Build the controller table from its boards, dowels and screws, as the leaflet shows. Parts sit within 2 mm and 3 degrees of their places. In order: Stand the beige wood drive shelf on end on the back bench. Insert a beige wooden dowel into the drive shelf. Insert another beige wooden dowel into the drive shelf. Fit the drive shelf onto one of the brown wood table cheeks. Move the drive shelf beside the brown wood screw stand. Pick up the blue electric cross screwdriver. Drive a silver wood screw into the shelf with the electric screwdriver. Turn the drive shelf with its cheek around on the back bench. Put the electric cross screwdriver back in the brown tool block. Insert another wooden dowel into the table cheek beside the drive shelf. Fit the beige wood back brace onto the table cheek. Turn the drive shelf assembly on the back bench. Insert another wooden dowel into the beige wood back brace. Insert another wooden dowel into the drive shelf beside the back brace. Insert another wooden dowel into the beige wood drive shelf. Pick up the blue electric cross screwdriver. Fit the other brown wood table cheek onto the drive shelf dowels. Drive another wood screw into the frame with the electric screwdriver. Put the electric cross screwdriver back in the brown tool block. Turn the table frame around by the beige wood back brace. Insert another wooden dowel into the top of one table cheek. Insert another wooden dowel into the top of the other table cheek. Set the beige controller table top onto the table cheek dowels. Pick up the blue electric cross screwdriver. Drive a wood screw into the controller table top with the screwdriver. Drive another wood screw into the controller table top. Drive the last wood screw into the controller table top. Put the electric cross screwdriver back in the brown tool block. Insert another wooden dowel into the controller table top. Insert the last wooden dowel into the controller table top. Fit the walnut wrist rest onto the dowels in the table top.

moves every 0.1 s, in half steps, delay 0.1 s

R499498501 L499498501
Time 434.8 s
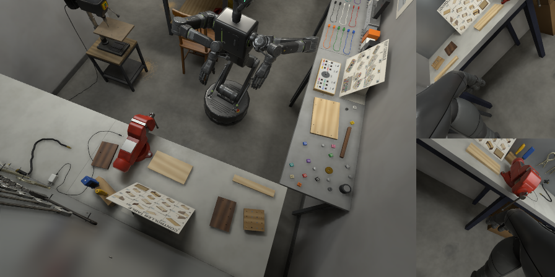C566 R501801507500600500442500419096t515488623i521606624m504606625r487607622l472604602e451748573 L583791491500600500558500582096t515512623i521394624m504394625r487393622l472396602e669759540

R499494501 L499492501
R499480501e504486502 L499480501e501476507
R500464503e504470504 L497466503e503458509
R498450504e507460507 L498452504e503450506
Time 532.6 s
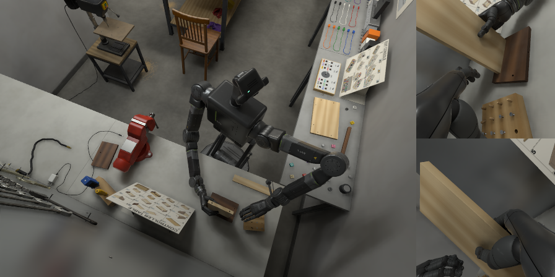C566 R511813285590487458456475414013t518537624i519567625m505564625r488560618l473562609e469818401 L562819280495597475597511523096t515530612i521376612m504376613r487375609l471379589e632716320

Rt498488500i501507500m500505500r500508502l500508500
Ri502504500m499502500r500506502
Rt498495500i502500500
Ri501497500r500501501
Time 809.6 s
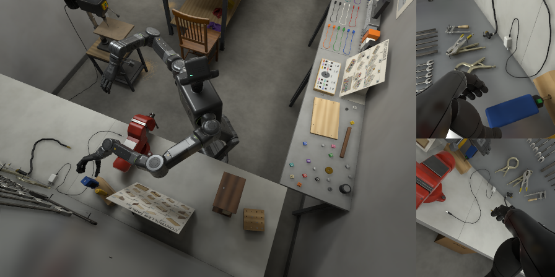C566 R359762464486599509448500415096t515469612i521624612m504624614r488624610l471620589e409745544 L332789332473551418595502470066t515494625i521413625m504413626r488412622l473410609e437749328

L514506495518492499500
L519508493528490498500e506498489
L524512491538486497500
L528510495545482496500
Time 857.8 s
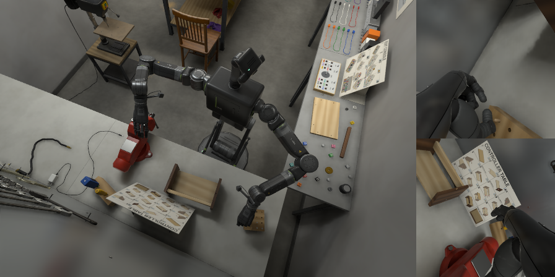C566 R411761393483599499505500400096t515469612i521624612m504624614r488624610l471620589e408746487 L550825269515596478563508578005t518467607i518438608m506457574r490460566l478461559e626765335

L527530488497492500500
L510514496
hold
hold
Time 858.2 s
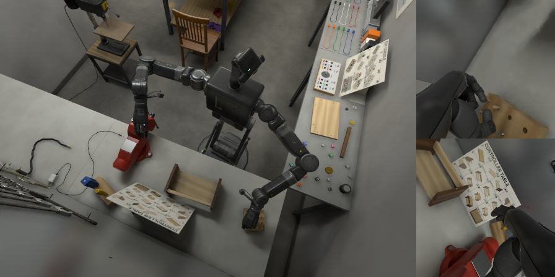C566 R411761393483599499505500400096t515469612i521624612m504624614r488624610l471620589e408746487 L555831267516596478559509580005t518467607i518438608m506457574r490460566l478461559e627766337

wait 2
L499500501
L497500503
hold
L499498501
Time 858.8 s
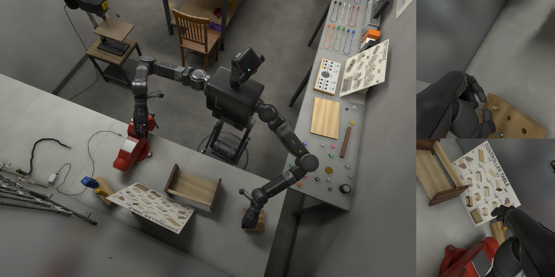C566 R411761393483599499505500400096t515469612i521624612m504624614r488624610l471620589e408746487 L555831267516596478559509580005t518467607i518438608m506457574r490460566l478461559e627767337

hold
hold
L500508500
L500518497
L501522499
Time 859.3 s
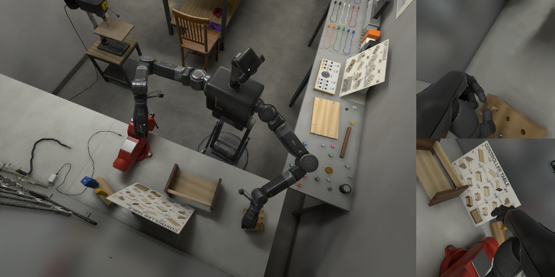C566 R411761393483599499505500400096t515469612i521624612m504624614r488624610l471620589e408746487 L555832267516596478559509580005t518467607i518438608m506457574r490460566l478461559e627767337

L500518500
L499516501
L500514500
hold
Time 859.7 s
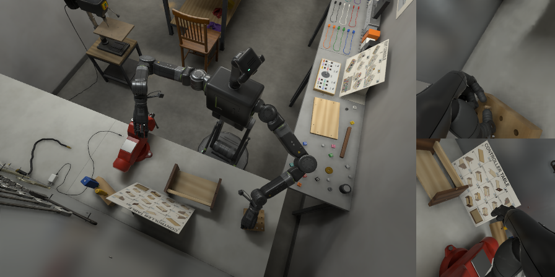C566 R411761393483599499505500400096t515469612i521624612m504624614r488624610l471620589e408746487 L555836267516596478559509580005t518467607i518438608m506457574r490460566l478461559e626769336

hold
hold
hold
Lt500501500
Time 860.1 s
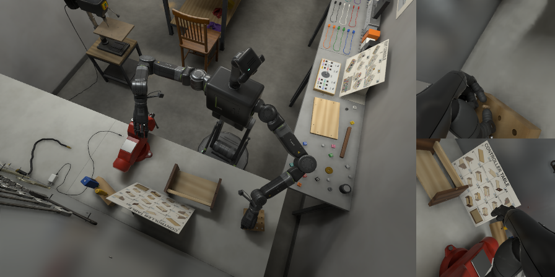C566 R411761393483599499505500400096t515469612i521624612m504624614r488624610l471620589e408746487 L555837267516596478559509580005t518467606i518438608m506457574r490460566l478461559e626769336

hold
hold
hold
hold
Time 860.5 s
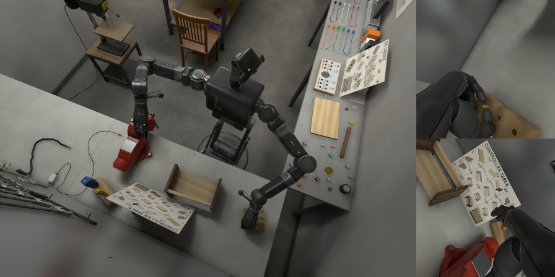C566 R411761393483599499505500400096t515469612i521624612m504624614r488624610l471620589e408746487 L555837267516596478559509580005t518468606i518438608m506457574r490460566l478461559e626769336

hold
L499500501
Lt500498501i500503500
Lt500496500i500505499
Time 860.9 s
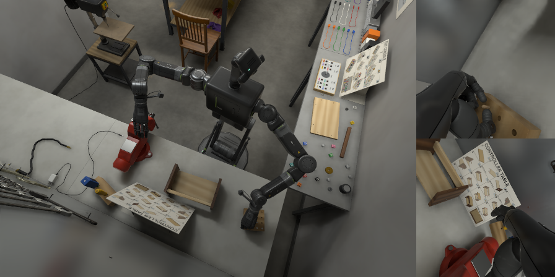C566 R411761393483599499505500400096t515469612i521624612m504624614r488624610l471620589e408746487 L555837267516596478559509580005t517468606i518439608m506457574r490460566l478461559e626769336

Lt500496500i500506499
Lt500497500i500505500
Lt500498500i500505500
Lt500498500i500505500
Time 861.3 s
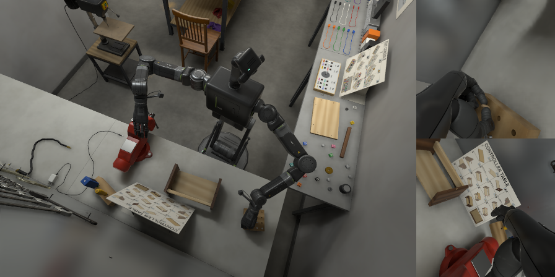C566 R411761393483599499505500400096t515469612i521624612m504624614r488624610l471620589e408746487 L554837267516596478559509580000t517464606i519445608m506457574r490460566l478461559e626769336

Lt500501499i500501499
L501500501t501499498i501503498m500500498r500500498l501499499
Lt501496496i501505496m500500497r500500497l501499497
Lt501496498i501503498m500500497r500500497
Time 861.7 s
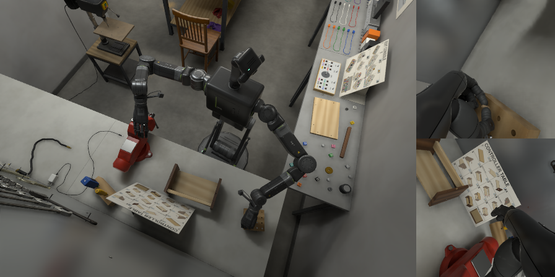C566 R411761393483599499505500400096t515469612i521624612m504624614r488624610l471620589e408746487 L554837267516596478559509580000t518464606i519447607m506457573r490460565l479461558e626769336

L500496500t500497500i500502500m500500497r500500497l501500498
L500484500t500498500i500501500m500500497r500500497l500500498e504486499
L500472500m500500497r500500497l500500498
L498466504499502501500t500497499i500503499m500500497r500499498l500499498
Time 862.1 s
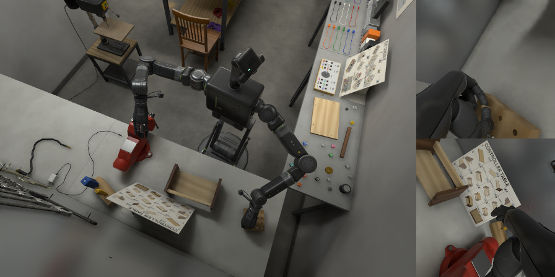C566 R411762393483599499505500400096t515469612i521624612m504624614r488624610l471620589e408746487 L555835267516596478559509580000t517464606i519447608m507456569r490460561l479460555e626768336

L495462510499504501500
L487450521500512500500
L472440535500518500500
L453436547500522500500
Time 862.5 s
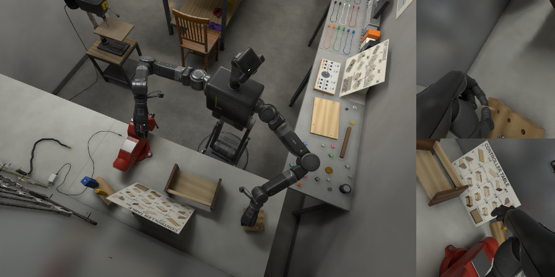C566 R411761393483599499505500400096t515469612i521624612m504624614r488624610l471620589e408746487 L552826270514596476564509577000t517464606i519447608m507456567r490459560l479459554e628765337

L436438558500524500500
L426446562500524500500
L419452563500524500500t501497499
L418454561500522500500
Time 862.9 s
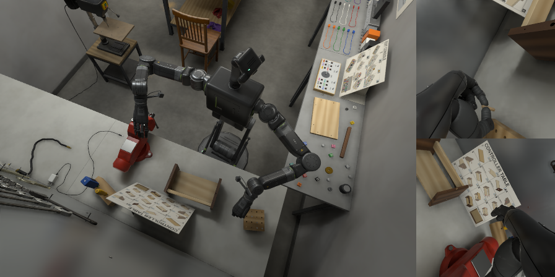C566 R411761393483599499505500400096t515469612i521624612m504624614r488624610l471620589e408746487 L539814281510596474576510565000t517464606i519447608m507457567r490459560l479459554e627763336

L419458563500522500500e458494473
L418460564500522500500
L420466564500522500500
L426480562500524500500
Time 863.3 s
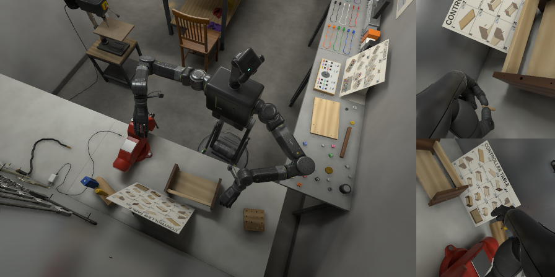C566 R411761393483599499505500400096t515469612i521624612m504624614r488624610l471620589e408746487 L521806294506596472585510552000t518464606i519447608m507457567r490459560l479459554e619762330

L436494555503526500500
L458512537503520500500
L480522519503512500500
L494520508
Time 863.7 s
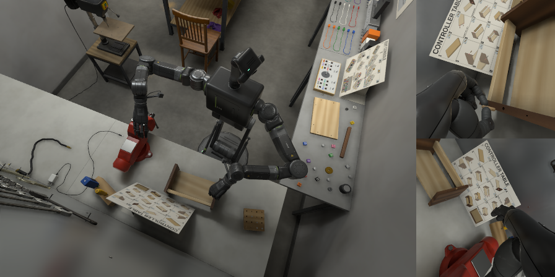C566 R411762393483599499505500400096t515469612i521624612m504624614r488624610l471620589e408746487 L509806304502596472592509538000t518464606i519447608m507456567r490459560l479459554e610764327

hold
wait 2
L503498500
hold
L504498499
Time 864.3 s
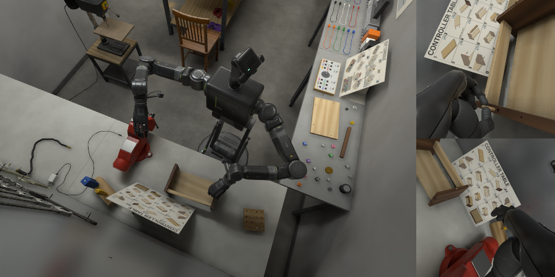C566 R411762393483599499505500400096t515469612i521624612m504624614r488624610l471620589e408746487 L509808305501596473592509537000t518464606i519447608m507456567r490459560l479459554e609765327

hold
hold
L503498500
hold
hold
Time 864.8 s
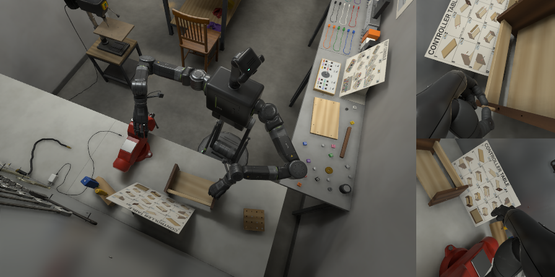C566 R411762393483599499505500400096t515469612i521624612m504624614r488624610l471620589e408746487 L509808304502596473592509537000t518464606i519447608m507456567r490459560l479459554e610765327

L501506504498500504500t501496498i501504498r499499499
L500514506497500506500m500499499r499499498l500500499
L500514503t501495498m500499498l500499499
L500510500500500503500m500499498r500499498l500499499
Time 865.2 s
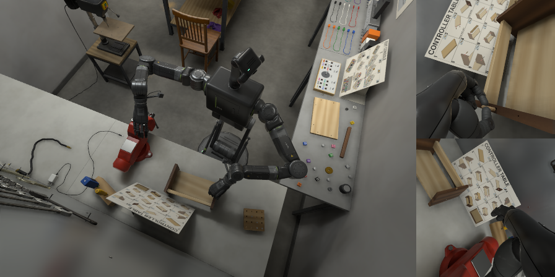C566 R411762393483599499505500400096t515469612i521624612m504624614r488624610l471620589e408746487 L509810305499596472592512537000t518464606i519447608m507456566r490458559l479459553e611766327

L500508497
L501508499
L501508501t501494497i501505497m500500499l500500499
Li501506497r500499499
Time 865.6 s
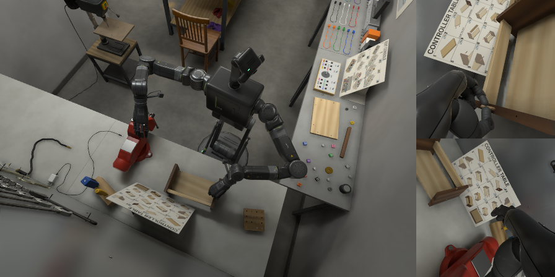C566 R411761393483599499505500400096t515469612i521624612m504624614r488624610l471620589e408746487 L509811305498596472592513537000t517463606i519447608m507455565r490457557l478458552e611767328

Lt501493497i501507496m500500499
Lt501492496i501508495m500500499
Lt501491496i501509495r500500499
L501500501497502500500t502491496
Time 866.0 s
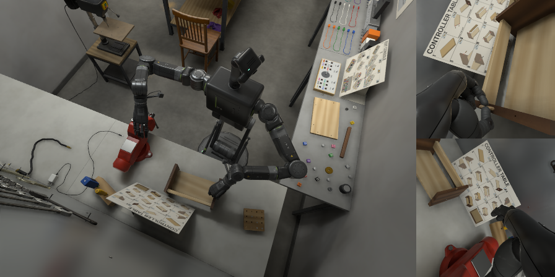C566 R411762393483599499505500400096t515469612i521624612m504624614r488624610l471620589e408746487 L509812305498596472592513537000t517463606i519447608m507455563r490457557l478458551e611767328

L501496501494500500500
L503494503490500498500i499509494
L503494503483500497500t502493496i498508494
L501498501483500497500t502496498i499506496l500500499
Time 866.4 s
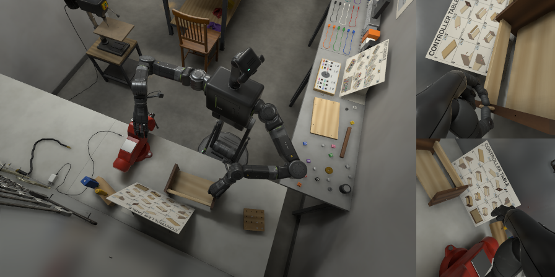C566 R411762393483599499505500400096t515469612i521624612m504624614r488624610l471620589e408746487 L509811305499594467592514536000t517463606i519447609m507455563r490457556l478458551e611768328

L501504501t501496498i501505496
L500508500497500500500l501500500
L501508499
L503508500
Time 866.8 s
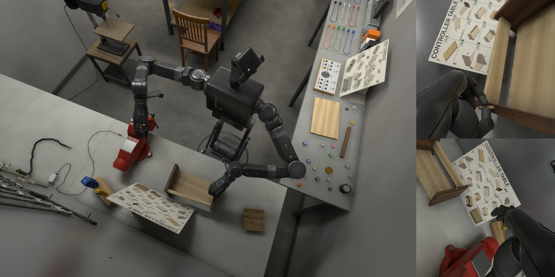C566 R411761393483599499505500400096t515469612i521624612m504624614r488624610l471620589e408746487 L509812305500592461592515535000t518463606i519447608m507455563r490457556l478458551e610769328

Lt501494498i501506497
Lt501494497i501507496
L501502501t502493497
Lt502492496i502509495
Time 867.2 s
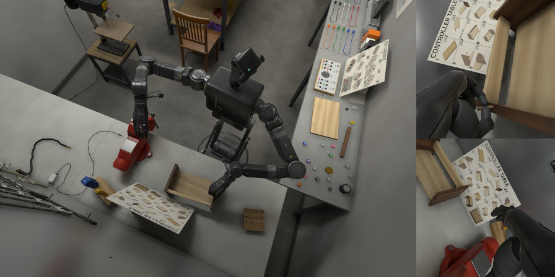C566 R411762393483599499505500400096t515469612i521624612m504624614r488624610l471620589e408746487 L509812304500592461592515535000t517463606i519447608m507455563r490457556l478458551e610769328

Lt502491496i502509494
L500498503496500498500
L500494503487500495500
L501496504479500492500i502510494
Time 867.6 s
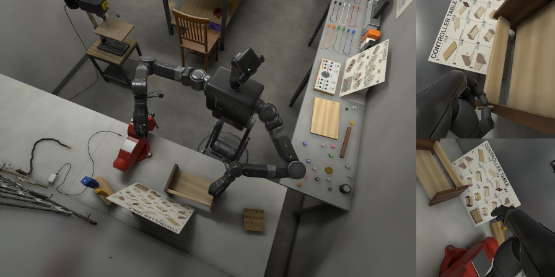C566 R411762393483599499505500400096t515469612i521624612m504624614r488624610l471620589e408746487 L509812305501591459592515535000t518463606i519447608m507455563r490457556l478458551e610769328

L500498506471500489500e480504494
L500500506466500488500
L500498506466500488500
L500500506468500486500
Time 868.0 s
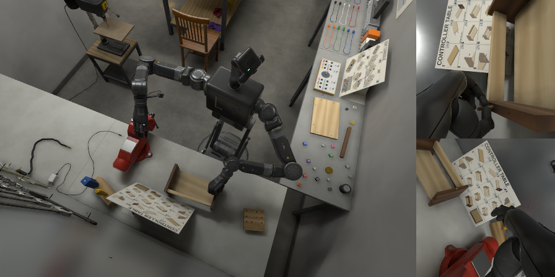C566 R411761393483599499505500400096t515469612i521624612m504624614r488624610l471620589e408746487 L509811305507580441594515532000t518463606i519447609m507455563r490457556l478458551e607771327

L501500504471500489500
L501502504479500492500
L503504500489500497500
L501508499496500498500
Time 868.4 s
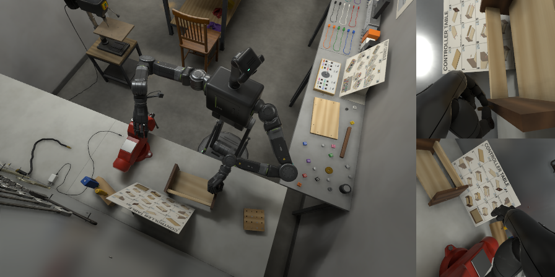C566 R411762393483599499505500400096t515469612i521624612m504624614r488624610l471620589e408746487 L509811305513568427595514529000t518463606i519447609m507455563r490457556l478458551e602774327

L501510499
L501508501
hold
hold
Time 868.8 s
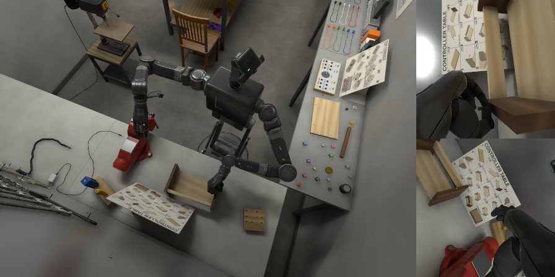C566 R411762393483599499505500400096t515469612i521624612m504624614r488624610l471620589e408746487 L509813305513567427595514529000t518463606i519447609m507455563r490457556l478458551e602775327

hold
Lt502485491i504515488m500500501r500500501l500500501
L503498500499500501500t504477484i506522481
Lt504476482i506523479
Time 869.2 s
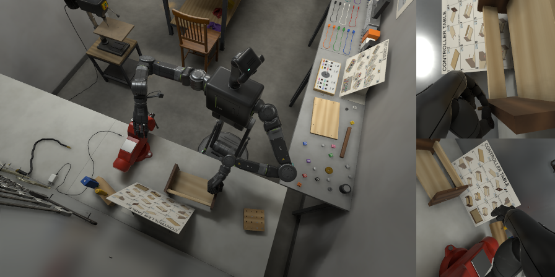C566 R411762393483599499505500400096t515469612i521624612m504624614r488624610l471620589e408746487 L509813305513567427595514529000t518463606i519447609m507455563r490457556l478458551e602775327

L503500500t504474481i506524478m500500499r500500499
L503506500l500500499
L503514500
L503520500
